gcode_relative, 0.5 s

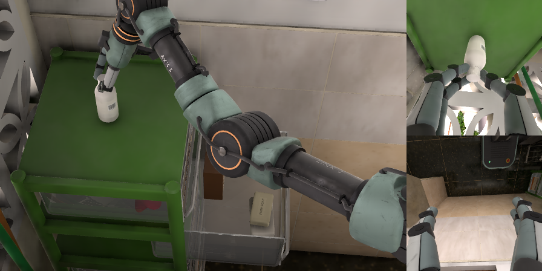R 314 -325 580, 0 0 -100, 0 100 0, 126, tips 0 -75 146, 12 74 147, -12 74 147. L 478 789 490, -3 42 -91, -99 -10 -2, 13, tips 0 16 145, 12 -16 147, -12 -11 146. Camera -358 495 1476, 58 6 -81, 9 -100 -1

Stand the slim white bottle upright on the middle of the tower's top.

T2 G91 G1 X-0.6 Y-0.9 Z-7.1 A0.0 B0.0 C0.0 S0.0
T2 M100 (index) 0.0 0.9 -0.8
